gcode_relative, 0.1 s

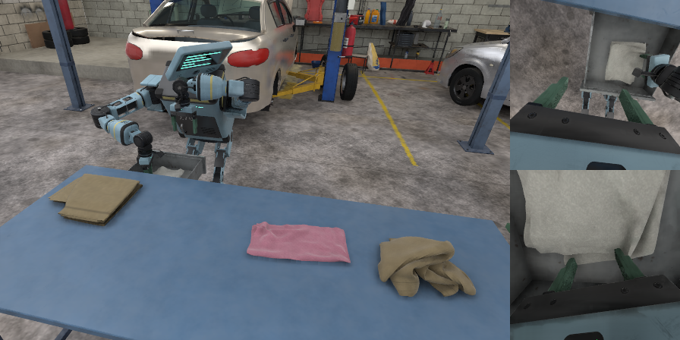R 483 -128 714, 3 0 -100, 95 30 3, 70. L 460 92 990, 4 0 -100, -8 -100 -1, 95. Base. Camera 1744 679 1588, -84 -16 -51, -20 98 2

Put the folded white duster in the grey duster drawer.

T1 G91 G1 X0.8 Y0.2 Z0.0 A0.1 B0.0 C-0.6 S72.1
